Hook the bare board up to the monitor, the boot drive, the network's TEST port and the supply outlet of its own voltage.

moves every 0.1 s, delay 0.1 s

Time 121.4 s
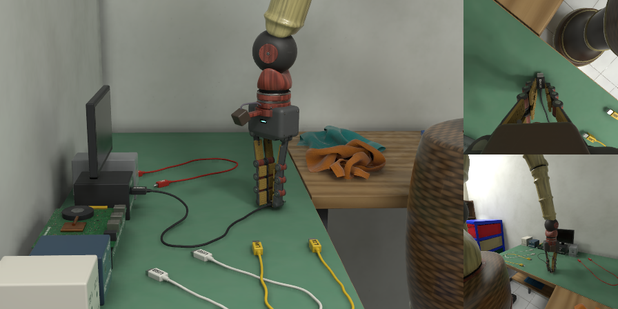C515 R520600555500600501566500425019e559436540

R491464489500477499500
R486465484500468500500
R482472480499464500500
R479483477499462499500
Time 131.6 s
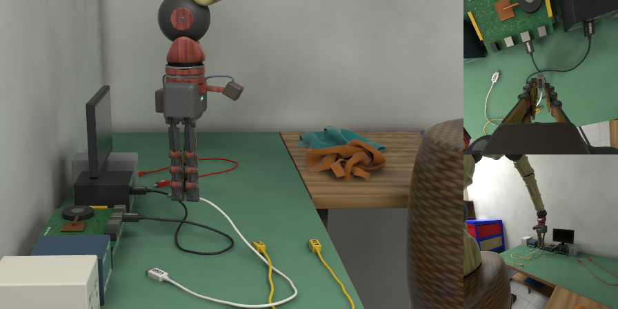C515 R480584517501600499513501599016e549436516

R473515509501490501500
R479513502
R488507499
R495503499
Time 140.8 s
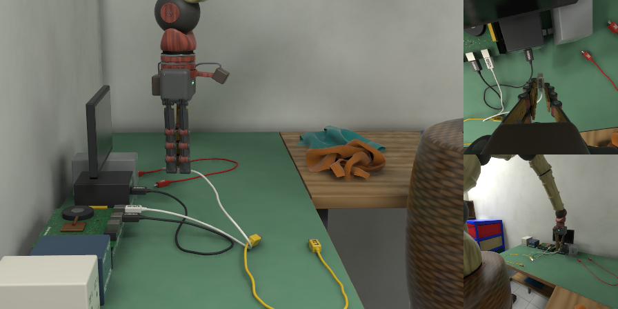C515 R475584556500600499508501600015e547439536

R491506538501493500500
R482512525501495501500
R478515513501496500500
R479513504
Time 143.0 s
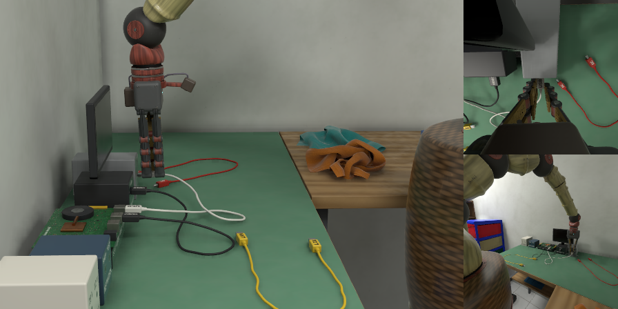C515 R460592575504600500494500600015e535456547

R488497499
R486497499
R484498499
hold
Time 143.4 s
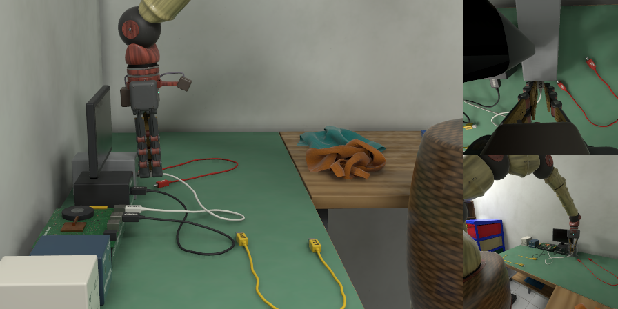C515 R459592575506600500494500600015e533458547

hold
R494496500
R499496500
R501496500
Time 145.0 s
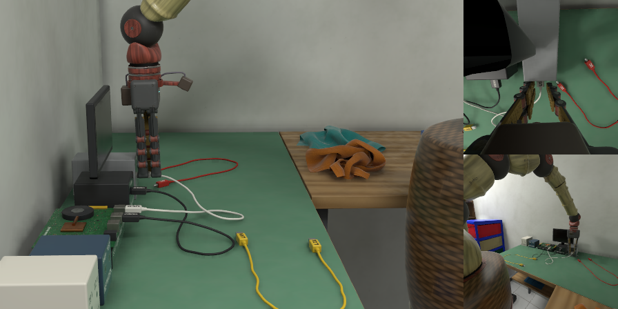C515 R459592575503600500494500600027e534456547

R505493500
R511483500
R518477495500501500500
R523479487500503500500
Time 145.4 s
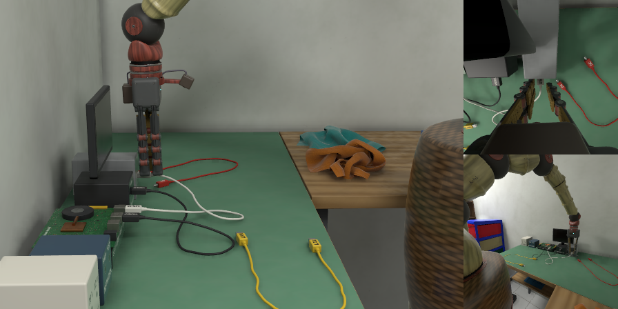C515 R460589575503600500494500600027e536453546

R526486475500509500500
R528493461500518500500
R532497451500527500500
R536498446499535500500
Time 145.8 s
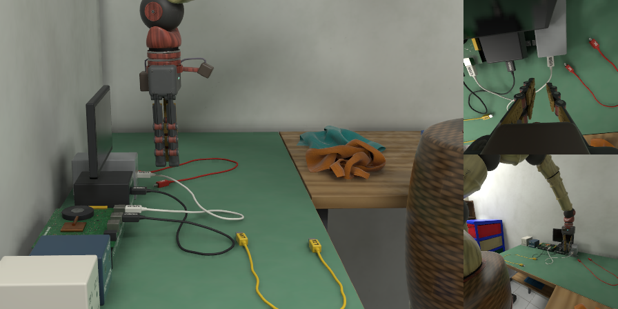C515 R470583564503600500508500600027e543443540

R537498445499540501500
R537500445500543501500
R536503445500544500500
R536506444499543500500
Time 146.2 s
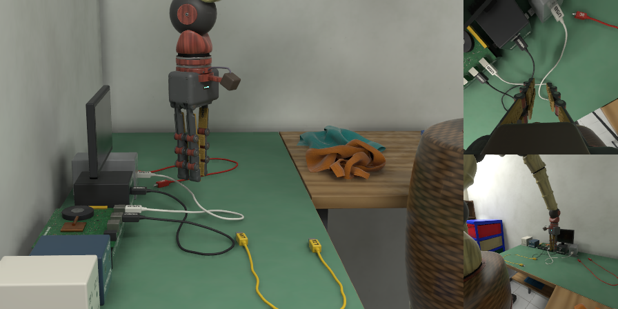C515 R485584541501600500560500580027e552434528

R535509446499539500500
R533511450499534500500
R528511459499526500500
R520509471499517500500
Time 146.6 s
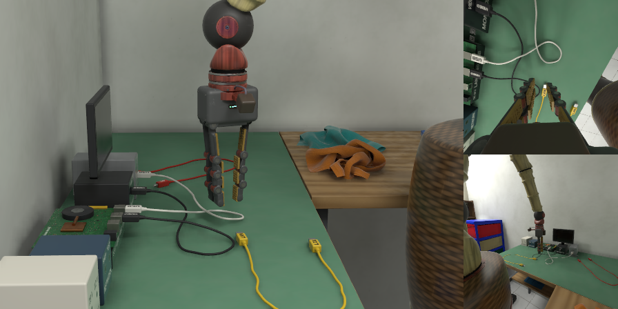C515 R500588518500600500594500534027e557431517

R512506483499509500500
R505502492
hold
hold
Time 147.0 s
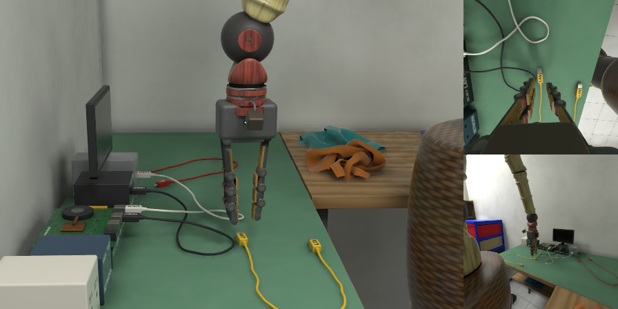C515 R505591509500600500598500518027e558431512

hold
R503498490500500500494
R505499479
R507501473
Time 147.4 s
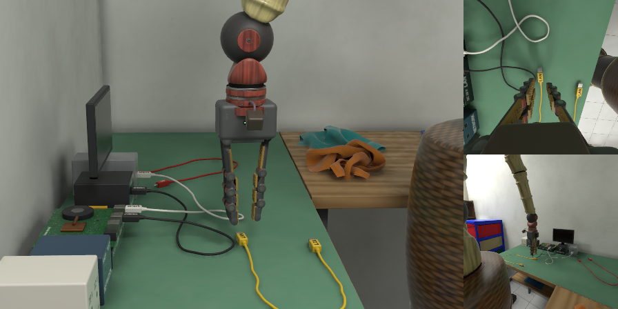C515 R505591508500600500598500518027e558431511

R507503474
R505510482
R503518490
R502522497
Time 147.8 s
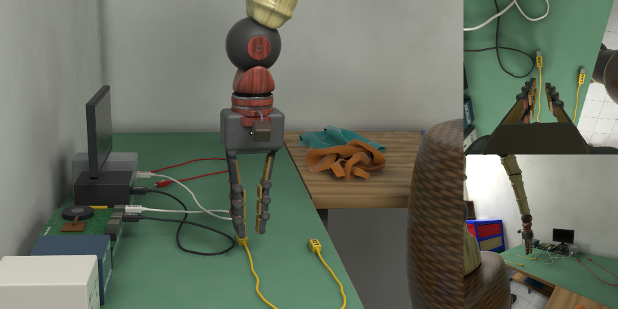C515 R507593497500600501598500518021e557432505

R501520501
R500512507
R499504511500501500500
R499499513
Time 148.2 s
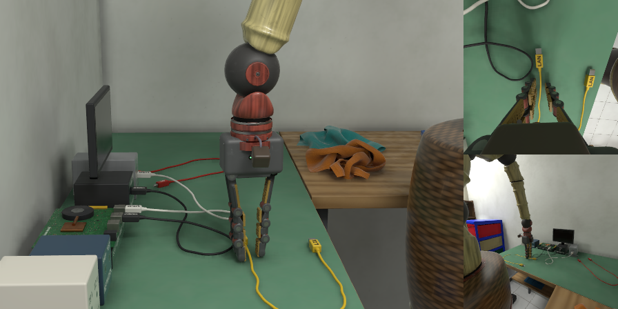C515 R507602497500600500598500518021e552438505

R499498514500500500500
R499498514
R499499514
R499498514
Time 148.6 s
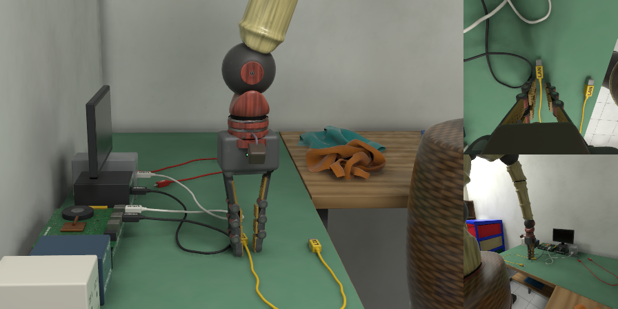C515 R506602503501600500598499518021e551438508

R499497512
R499497508
R500497504
hold
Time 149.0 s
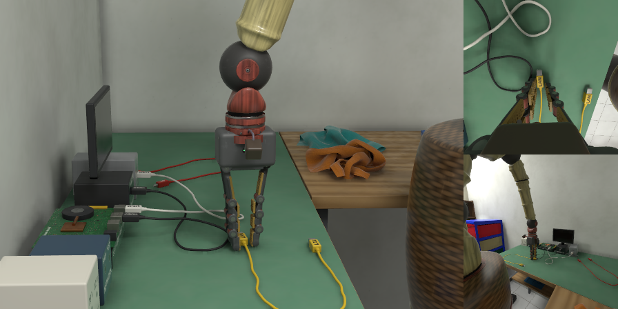C515 R505602508501600500598499518021e551438511

hold
hold
R501498502
R500498504500499501500
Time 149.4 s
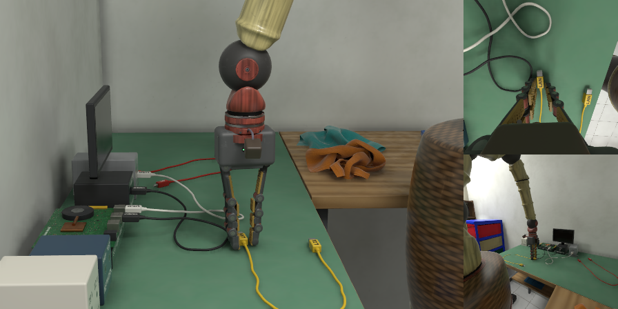C515 R505602508501600500598499518021e551438511

hold
R501498501
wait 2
R502498500500500500479
hold
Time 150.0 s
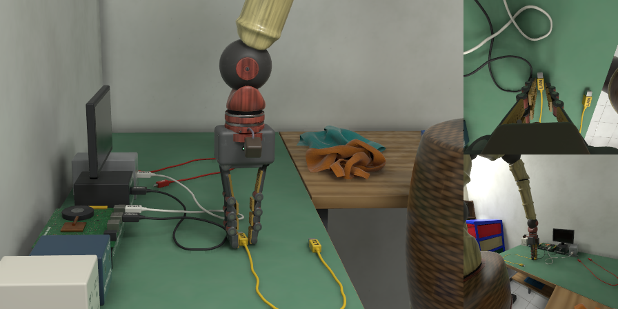C515 R505602509500600500598500519021e551438512

hold
hold
hold
hold
hold
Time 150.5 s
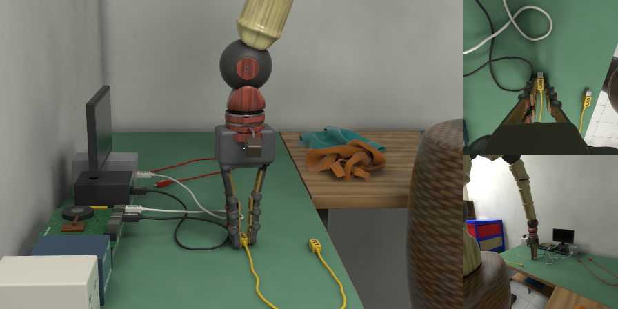C515 R505602509500600500598500519015e551438512

hold
hold
hold
R500492499
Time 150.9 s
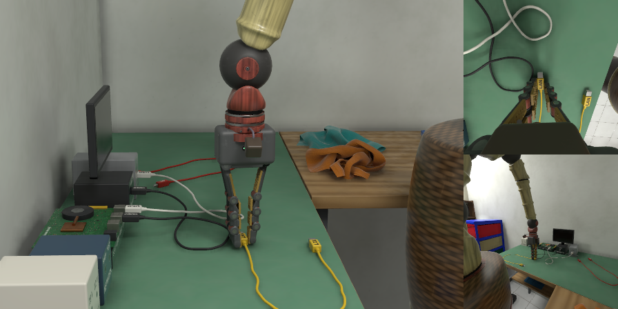C515 R505602509500600500598500519014e551438512

R499482497500498500500
R496470492500490500500
R492461486500479500500
R486463477500470500500
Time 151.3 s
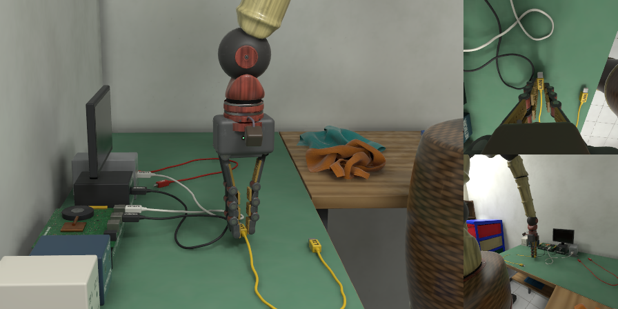C515 R504595508500600500597500524014e555434511

R480473468500463500500
R475484461500457500500
R472493456500453500500
R470498453499452500500
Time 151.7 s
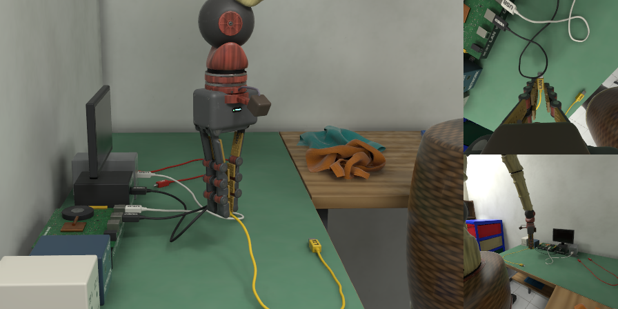C515 R495584495500600501571500570014e557430505

R469500452499453500500
R467504459499459501500
R464510470499469501500
R467514483499481501500
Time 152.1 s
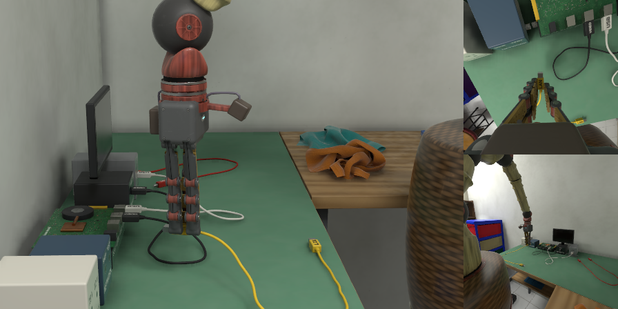C515 R481585476501600501512499599014e549437495

R474514493499492501500
R483510499
R491505501
R497501500
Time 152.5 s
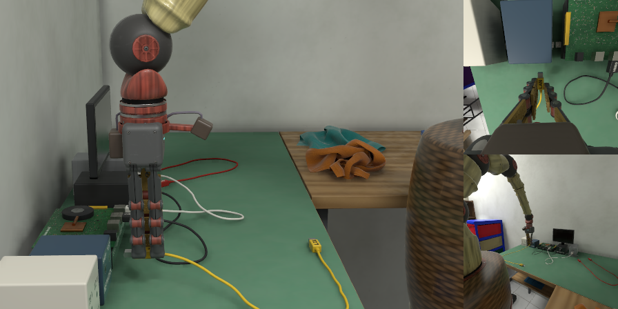C515 R469591471501600500494500600014e540446492

R499500500
hold
R500499500
hold
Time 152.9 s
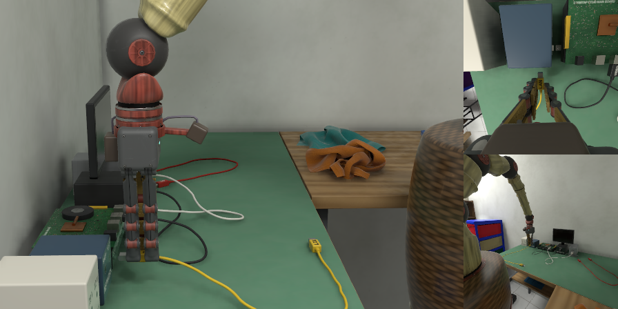C515 R468592471500600500495500600014e539448492

R501498500
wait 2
R499498501
R497498501500500501500
R495498501
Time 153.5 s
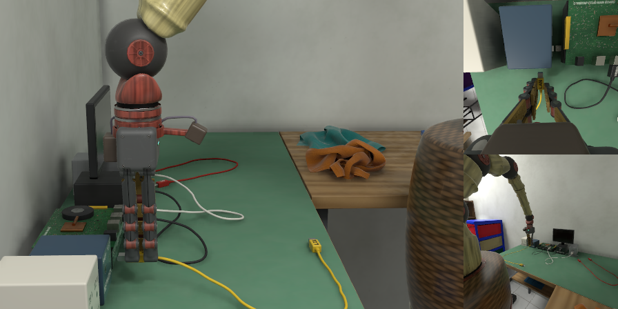C515 R467592471500600500495500600014e539448492

R495498500
R495498500
R494498499
R491498499
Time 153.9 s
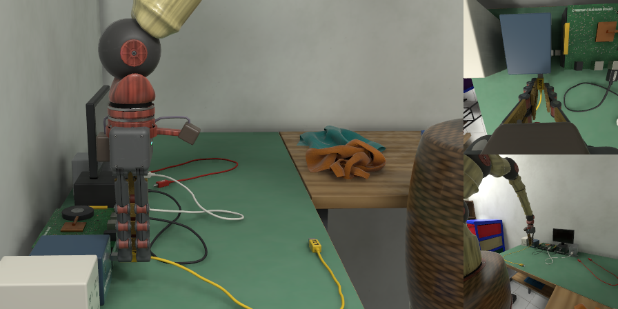C515 R465592471499600500495500600014e538449492

R489497500
R487497500
R486497500
R487497499
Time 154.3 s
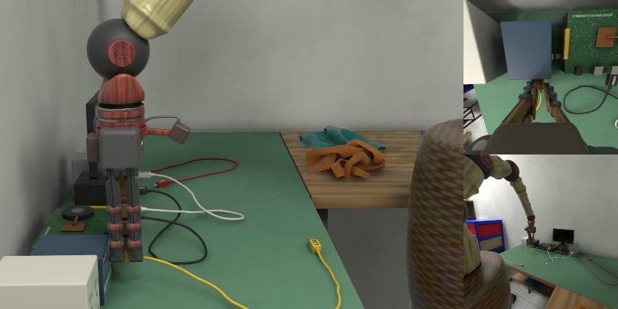C515 R462592471501600500495500600014e536451492

R491497500
R495497500
R499497500
R502497500500499503500
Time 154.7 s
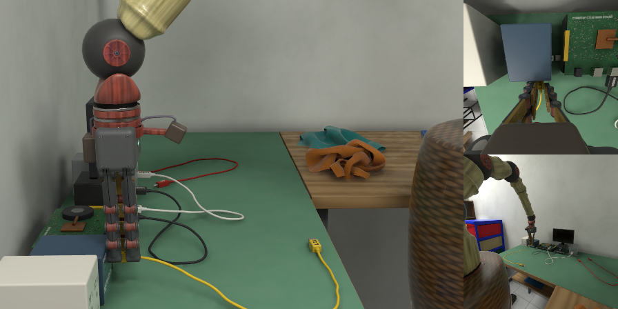C515 R461592471501600500495500600014e535452492

R504497500
hold
hold
R504497501500500501511
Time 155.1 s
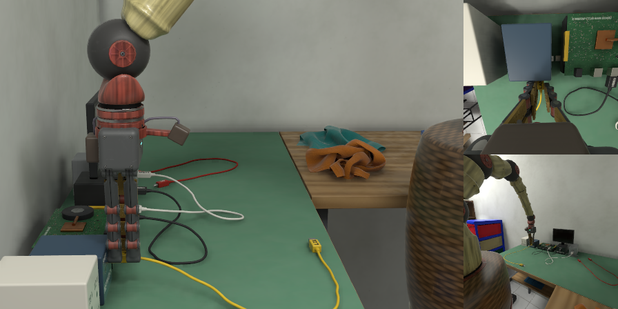C515 R461592471499600500495500600014e537450492

hold
R503496501500500500500
hold
R503497500
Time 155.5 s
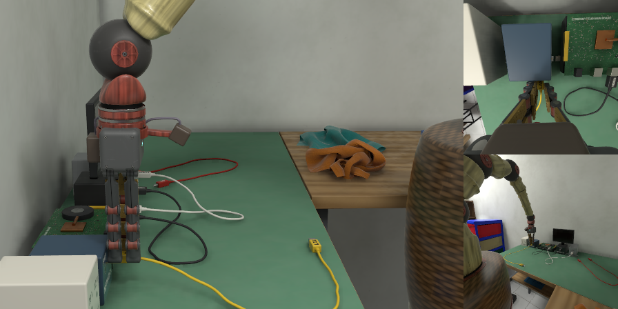C515 R462592471499600500495500600016e537450492

hold
R502498500
R507489500
R514481502
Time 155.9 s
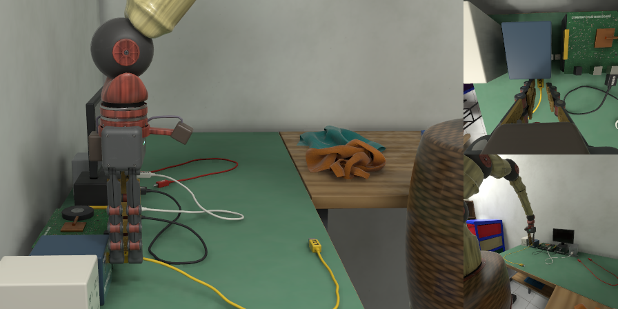C515 R462592471499600500495500600025e537450492

R524478505500502500500
R533481510500506500500
R542488516500515500500
R550495522500526499500
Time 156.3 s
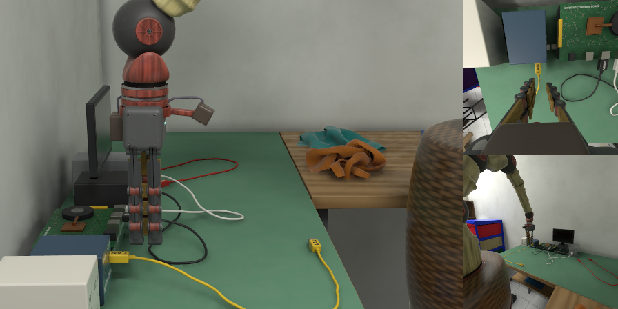C515 R471584473499600500499500600025e545441494

R555499525500535499500
R557499526500541499500
R558500527500544499500
R558501526500546499500
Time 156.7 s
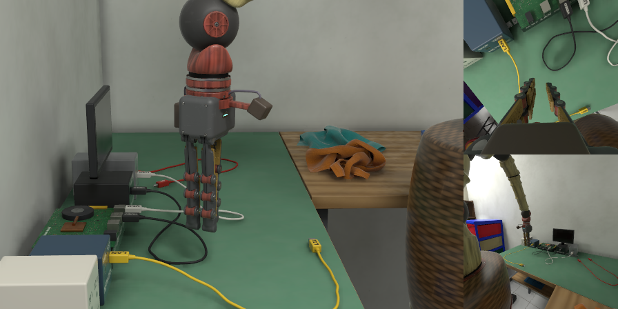C515 R494583483499600500545500589025e557431500

R558505526500546499500
R557508526500544499500
R553511524500538499500
R547511521500530499500
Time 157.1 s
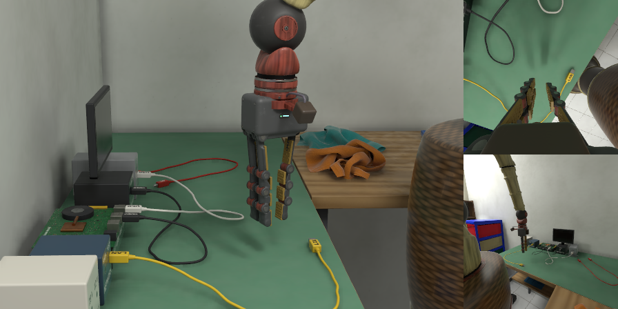C515 R518586494499600500591501542025e569425505

R536510516500521499500
R524507511500512499500
R512503505500506499500
R506500502
